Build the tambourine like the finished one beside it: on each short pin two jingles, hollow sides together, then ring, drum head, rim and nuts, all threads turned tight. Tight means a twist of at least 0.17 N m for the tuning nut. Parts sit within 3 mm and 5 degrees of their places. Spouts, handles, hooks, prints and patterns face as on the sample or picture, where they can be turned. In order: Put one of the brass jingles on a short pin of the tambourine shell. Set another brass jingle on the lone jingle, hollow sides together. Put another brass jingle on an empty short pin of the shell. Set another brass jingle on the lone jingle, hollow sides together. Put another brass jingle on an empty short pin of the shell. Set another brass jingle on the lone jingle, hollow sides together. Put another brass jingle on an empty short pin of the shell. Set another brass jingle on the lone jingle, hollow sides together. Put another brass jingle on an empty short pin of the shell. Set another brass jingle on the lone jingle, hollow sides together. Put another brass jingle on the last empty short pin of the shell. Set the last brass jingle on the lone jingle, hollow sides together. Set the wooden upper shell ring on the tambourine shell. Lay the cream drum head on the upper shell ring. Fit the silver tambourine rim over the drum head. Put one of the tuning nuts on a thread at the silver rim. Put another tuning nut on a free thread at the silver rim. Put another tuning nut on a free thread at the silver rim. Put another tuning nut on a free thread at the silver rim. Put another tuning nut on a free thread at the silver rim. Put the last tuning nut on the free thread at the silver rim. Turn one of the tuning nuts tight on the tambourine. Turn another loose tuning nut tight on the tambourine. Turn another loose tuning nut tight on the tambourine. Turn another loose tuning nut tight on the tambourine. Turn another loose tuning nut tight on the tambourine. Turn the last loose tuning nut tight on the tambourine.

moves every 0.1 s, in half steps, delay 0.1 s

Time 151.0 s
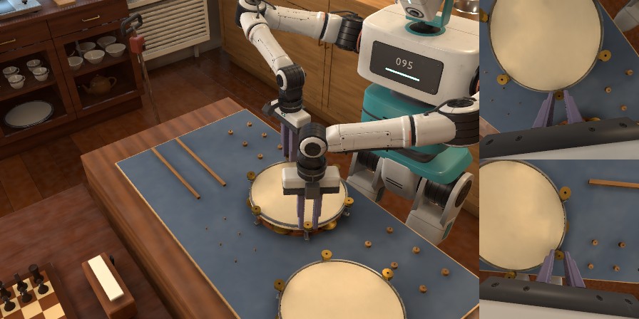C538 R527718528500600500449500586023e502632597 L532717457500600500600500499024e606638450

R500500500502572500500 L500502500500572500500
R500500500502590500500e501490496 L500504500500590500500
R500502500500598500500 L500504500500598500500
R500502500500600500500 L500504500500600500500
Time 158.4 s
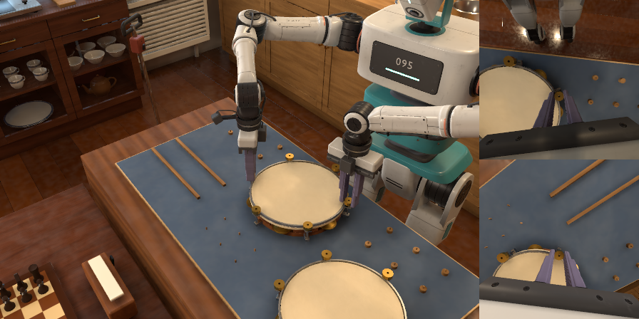C538 R498718508500600500522500598024e502637582 L562717477500600500568500427023e624630439

R500504500500614500500 L500502498500610500500
R500504500500612500500 L500502498500610500500
R500504500498612500500e502488500 L502502498500612500500
R502504500498614500500 L502502498498612500500
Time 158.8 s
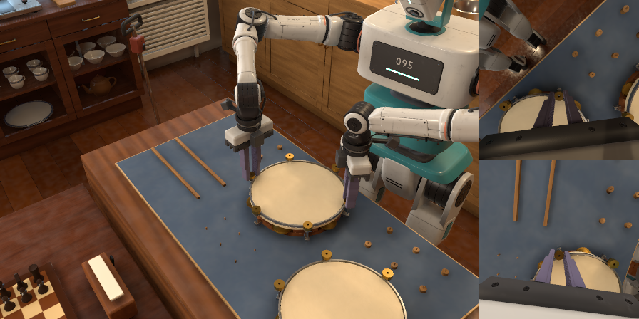C538 R498718508500600500587500550024e502635581 L562718477500600500492500400023e624633438

R502504500500614500500 L502502500498610500500
R502504500500612498500 L502502500500610500500
R502504500500612498500 L502502500500612500500e500508498
R502502500500614500500 L502502500500612498500
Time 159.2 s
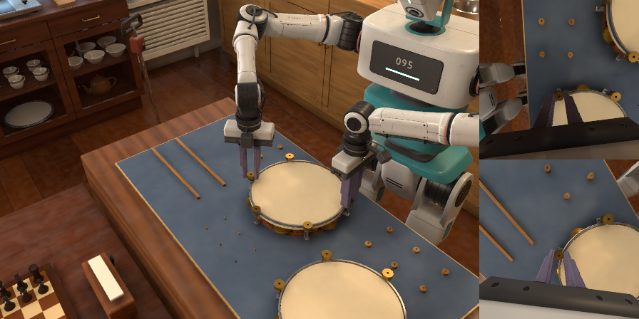C538 R498718508500600500595500469024e502633581 L562718477499600500421500439023e624636437

R502502500500614500500 L502502500500612498500
R502502500500612498500e505484497 L502500500500612500500
R502502500500610498500 L502500500500610500500
R502502500500610500500 L502500500500610500500e500502500
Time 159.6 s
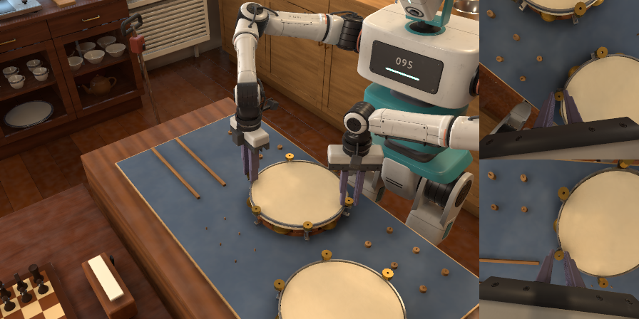C538 R498718508500600500540500408024e503631581 L562718477500600500402500518023e624638437

R502502500500612500500 L502500500500612500500
R502502500500612500500 L502500500500612500500
R502502500500612500500 L502500500498612500500
R502502500500610498500 L502500498498612500500
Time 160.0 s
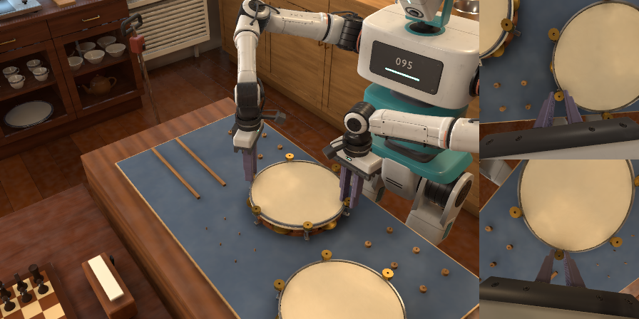C538 R498718508500600500459500409024e504628580 L562718477499600500447499585023e625639436

R502502500500606498500e506484491 L502500498500608498500
R502502500500590500500 L502500498500588498500
R502502500500562500511 L502500498500560500511
R502502500500512500500 L502500498498512500500e500496500
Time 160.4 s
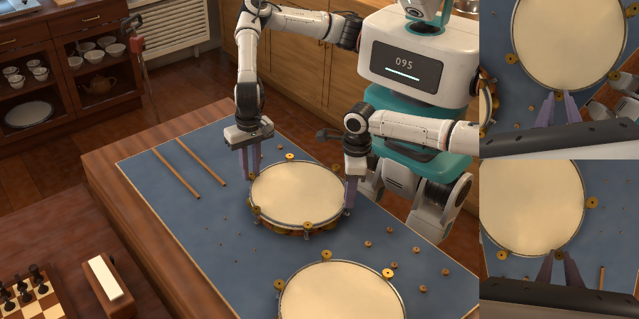C538 R498718508500600500407500462024e505625579 L562718477500600501521499598023e625641436

R502502500500462500500 L502500498498462500500
R502502500500422500500 L502500498500422500500
R502502500502398500500 L502500498500398500500e500490502
R498498498500390500500 L498500500500390500500
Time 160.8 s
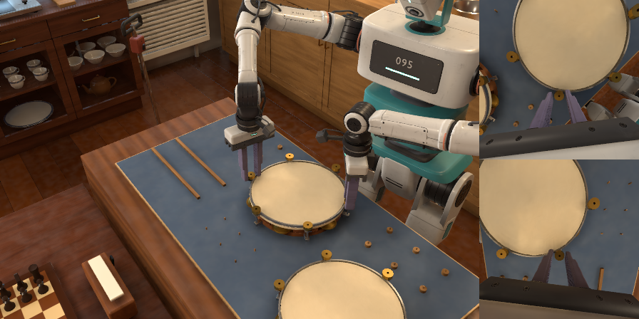C538 R498718508500600500416500445035e504626579 L562718477500600500502500600034e625641436

R498500500500390500500 L498500502500390500500
R498500500500390500500 L500500502500390500500
R500500500500388500500e498508502 L500500500500388500500e500488502
R500500500500388500500 L500500500502388500500
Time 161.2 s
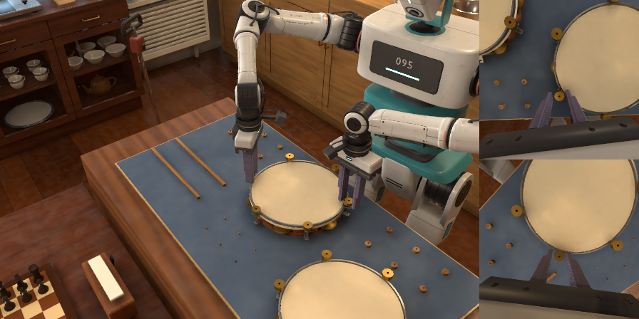C538 R498718508500600500483500401035e503630580 L562718477500600500428500569034e624639437

R500500500500390500500 L500500500502388500500
R500500500500390500500 L500500500500390500500
R498500500500388500500 L500500500500390500500e497484505
R500500500500388500500 L500500500500388500500
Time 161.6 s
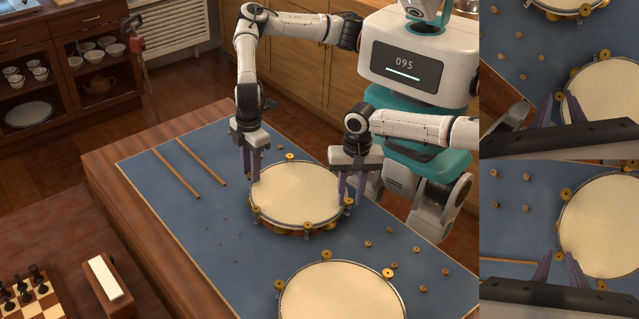C538 R498718508500600500562500421035e503632581 L562718477500600500400500493034e624637437

R500500500500390500500e500502502 L500500500500388500500
R500500500500390500500 L500500500500390500500
R500500498500388500500 L500500500500390500500
R500502500500388500500 L500500500500388500500
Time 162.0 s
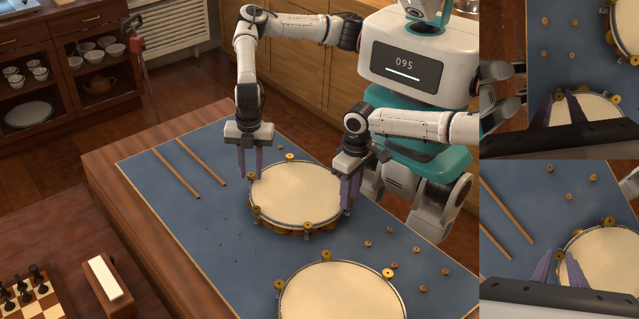C538 R498718508500600500600500493035e502634581 L562718477500600500438500421034e624634438

R500500500500390500500 L500500500500388500500
R500500500500390500500 L500500500500390500500
R500500500500388500500e500504502 L500500500500390500500e502482502
R500500500500388500500 L500500500500388500500
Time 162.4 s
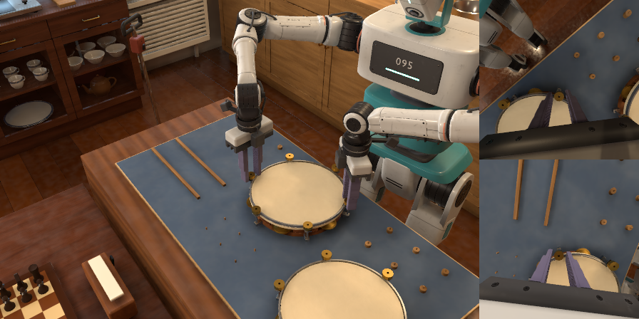C538 R498718508500600500572500569035e502636582 L562718477500600500517500401034e624633438

R500500500500390500500 L500500500500388500500
R500500502500390500500 L500500500500390500500
R500500500500388500500e500500500 L500498500500390500500
R500500500500388500500 L500500500500390500500
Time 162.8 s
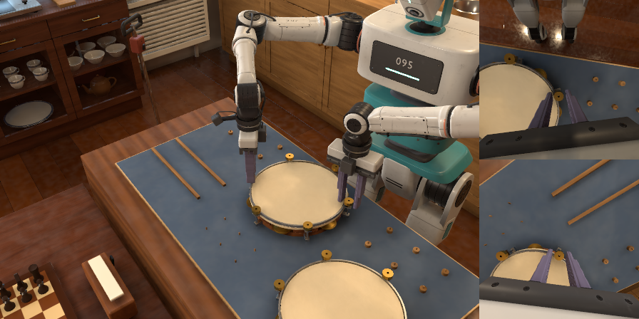C538 R498718508500600500498500600035e501638583 L562718477500600500584500446034e624630439

R500500500500390500500 L500500500500388500500e496480509
R500500500502390500500 L500500500500388500500
R500500500500392500485 L500500500500392500485
R500500500500410500500 L500500500500412500500
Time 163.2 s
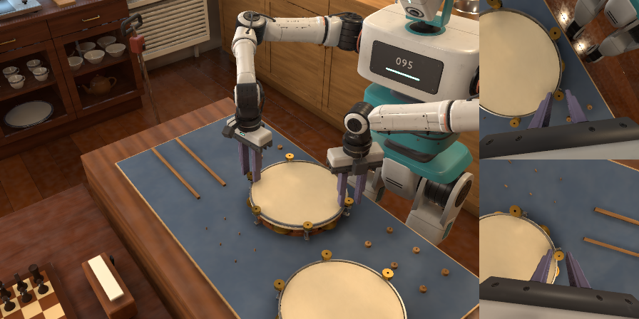C538 R498718508500600500425500566035e501639582 L562718477500600500596500526034e623626441

R500500500500436502500 L500500500500436500500
R500500500500466502500 L502500500500464498500
R500500500500488500500
L500500500
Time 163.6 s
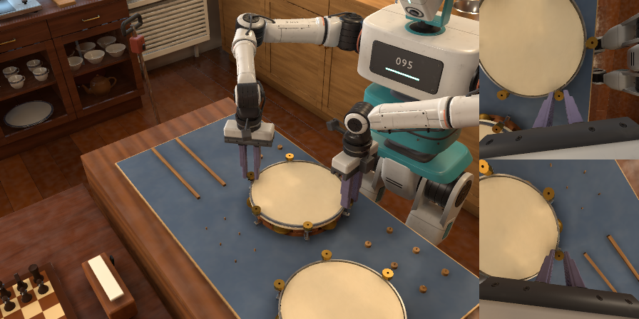C538 R498718508500600500402500522023e501640583 L562718477500600500572500569023e623624442

R500500500500500500496
hold
hold
R500500500500524500500 L500500500500524500500
R500500500500552500500 L500500500500552500500
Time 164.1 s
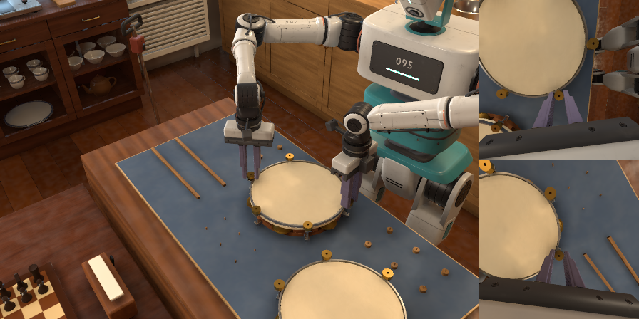C538 R498718508500600500403500522023e501640583 L562718477500600500573500568023e623624442

R500500500500580500500e501492494 L500500500500580500500
R500500500500600500500 L500500500500600500500
R500500500500608500500 L500500500500608500500e501514494
R500500500500610500500 L502500500500610500500
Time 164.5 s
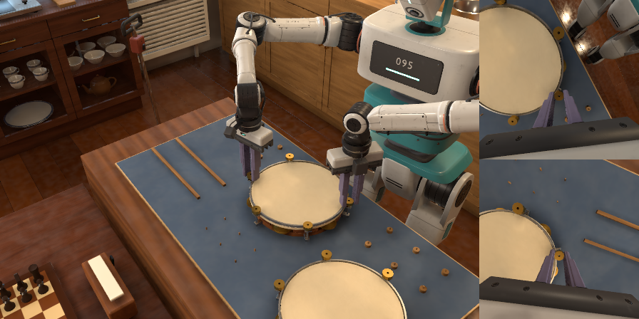C538 R498718508500600500435500576023e501639582 L562718477500600500599500511023e623627440

R500500500500612500500e502488500 L502500500500612500500
R500500500500612500500 L502500500500612500500
R500500500500612500500 L502500500500610500500
R500500500500612500500 L502500500500610500500e503512495
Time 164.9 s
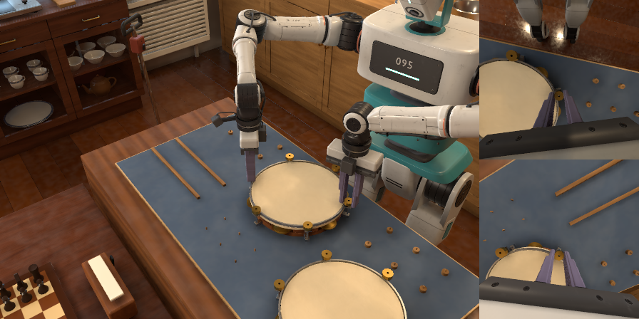C538 R498718508500600500512500599023e502637582 L562718477500600500575500434023e623630439

R500500500500610500500 L502500500500612500500
R500500500500610500500 L502500500500612500500
R500500500500612500500e502488498 L502500500500612498500
R500500500500612500500 L502500498500612498500
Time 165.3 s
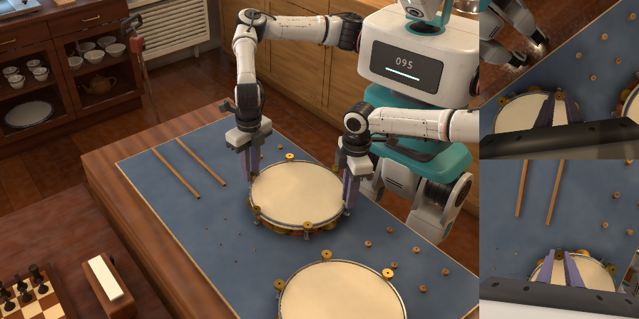C538 R498718508500600500582500558023e502636582 L562718477500600500502500400023e624633438

R500500500500612500500 L502500498500610500500e503508497
R500500500500610500500 L502500498500610500500
R502500500500610500500 L502500498500612500500
R502500500500612500500 L502500498500612500500
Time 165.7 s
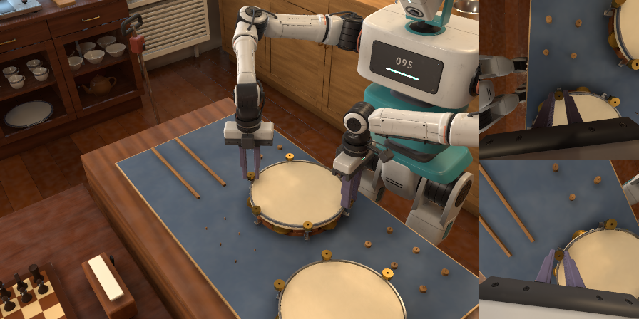C538 R498718508500600500598500478023e502634581 L562718477500600500427500431023e624635437

R502500500500612500500e503486497 L502500498498610500500e500504500
R502500500500610500500 L502500498498610500500
R502500500500610500500 L502500498498612500500
R502500500500612500500 L500500498500612500500
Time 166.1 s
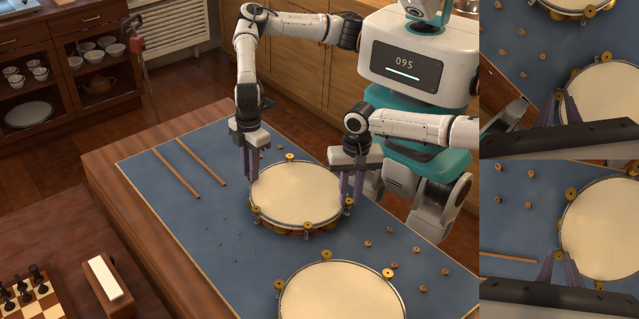C538 R498718508500600500550500413023e503632581 L562718477500600500400500507023e624637437

R502500500500612500500e505484495 L500500498500610500500
R502500500500610498500 L500500498500610500500
R502500500500610498500 L500500498498612500500e500500500
R502500500500612500500 L500500498498612500500
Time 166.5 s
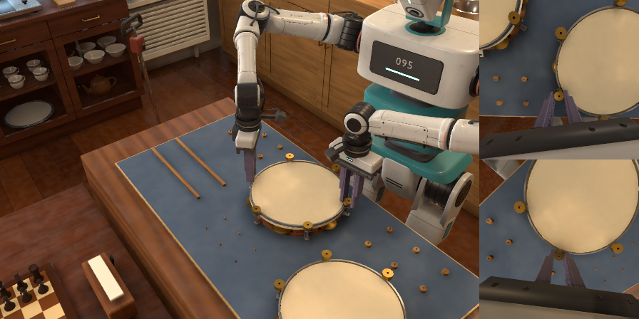C538 R498718508500600500469500405023e504629580 L562718477500600501438499579023e625640436

R502500500500612500500 L500500498500612500500
R502500500500608500500 L500500498500608500500
R502500500500588498500 L500500500500588500500
R500500500500560498511e504490493 L500500500500560502511
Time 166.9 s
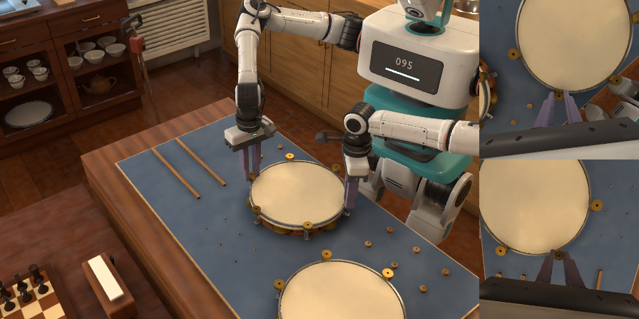C538 R498718508499600500410500456023e504627579 L562718477500600500514499599023e625641436

R500500500500512500500 L500500500500512502500
R500500498500464500500 L500500500500464500500
R500500500500424500500 L500500500500424500500e497488503
R500500500500400500500 L500500500500400500500
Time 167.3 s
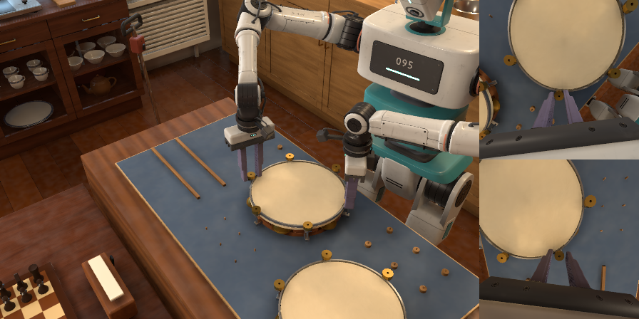C538 R498718508500600500412500453034e505626579 L562718477500600500511500599033e625641436

R500500500500390500500 L500500502500390500500
R498500500500388500500 L500500500500388498500
R498500500500390500500e497508503 L500500500500388500500
R500500500500390500500 L500500500500390500500
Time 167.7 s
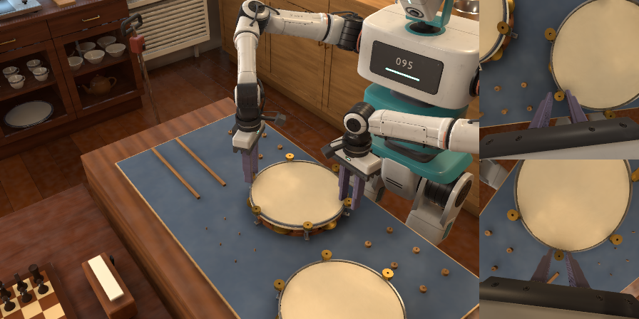C538 R498718508500600500473500404034e504630580 L562718477500600500435500576034e624639437

R502500500500388500500 L500500500500390500500
R500500500500388500500 L500500500500388500500e500488502
R500500500500390500500 L500500500500388500500
R500500500500390500500 L500500500502390500500
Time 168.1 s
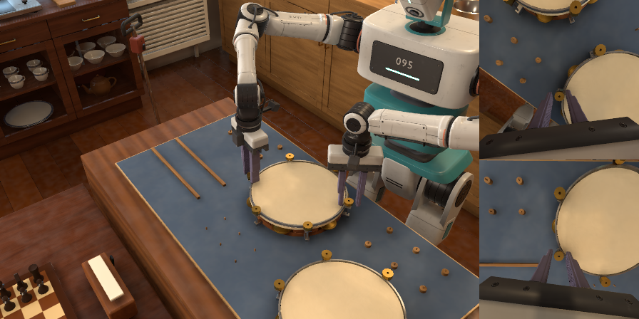C538 R498718508500600500553500415034e503632581 L562718477500600500400500503034e624638437

R500500500500388500500e499504504 L500500500502390500500
R500500500500388500500 L500500500500388500500e499484504
R500500500500390500500 L500500500500388500500
R500502500500390500500 L500500500500390500500
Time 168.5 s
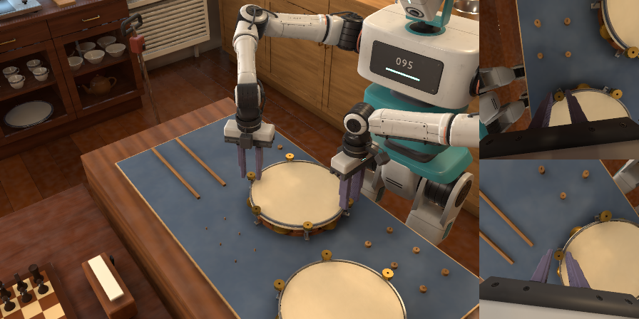C538 R498718508500600500598500483034e502633581 L562718477500600500431500428034e624635437

R500500500500388500500 L500500500500390500500
R500500500500388500500 L500500500500388500500
R500500500500390500500e499504504 L500500500500388500500
R500500500500390500500 L500500500500390500500
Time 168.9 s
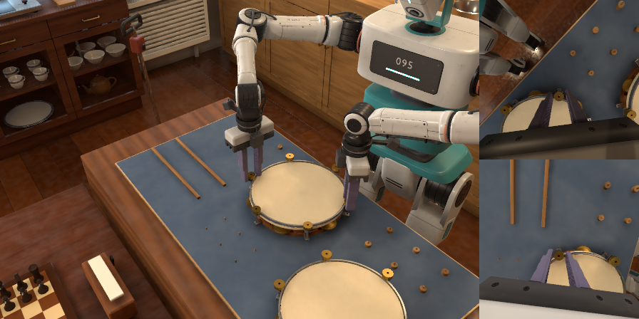C538 R498718508500600500579500561034e502636582 L562718477500600500507500400034e624634438

R500500500500390500500 L500500500500390500500e499480506
R500500500500388500500 L500500500500388500500
R500500500500388500500 L500500502500388500500
R500500500500390500500 L500500500500390500500
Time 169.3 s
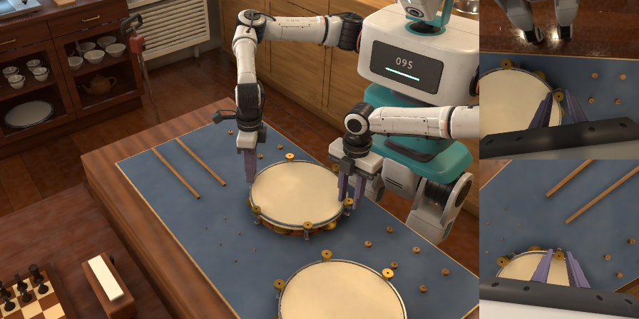C538 R498718508500600500508500600034e502637582 L562718477500600500578500438034e624630439

R500500500502390500500e500500498 L500500500500390500500
R500500500502388500500 L500500500500388498500
R500500500500388500500 L500498500500388498500
R500500500500392500485 L500500500500394500485e498478510
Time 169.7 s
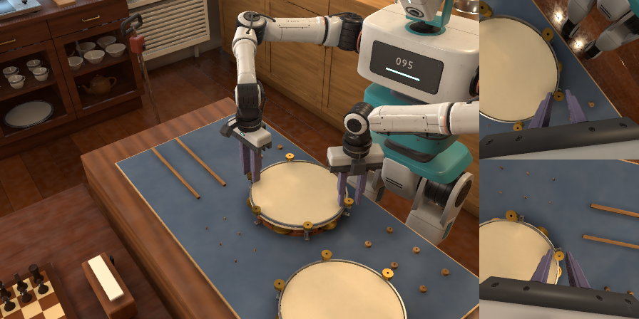C538 R498718508500600500432500573034e501638582 L562718477500600500599500516034e623628440

R500500500500412500500 L500500502500412500500
R500500500500436500500 L500500500500434500500
R498500500500464500500 L500500500500464500500
hold
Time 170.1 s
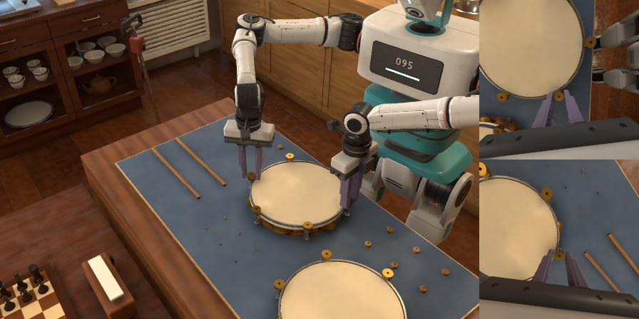C538 R498718508500600500403500523025e501640583 L562718477500600500573500568023e623624442

hold
hold
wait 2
R500500500500524500500 L502500500500524500500
R500500500500552500500e501492496 L502500500500552500500
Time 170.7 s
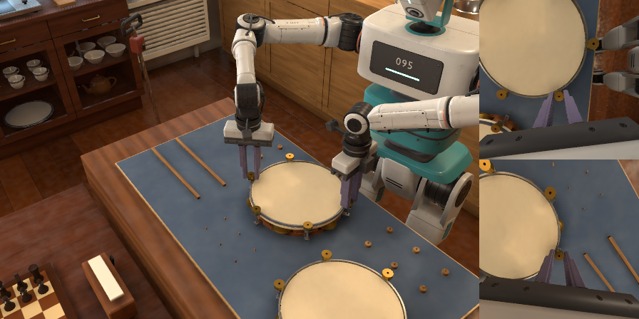C538 R498718508500600500402500521024e501640583 L562718477500600500572500569023e623624442

R500500500500580500500 L500500500500578500500
R500500500500600500500 L500500500500600500500
R500500500500608500500 L500500500500610500500
R500500500500610500500e502488500 L502500500500610500500
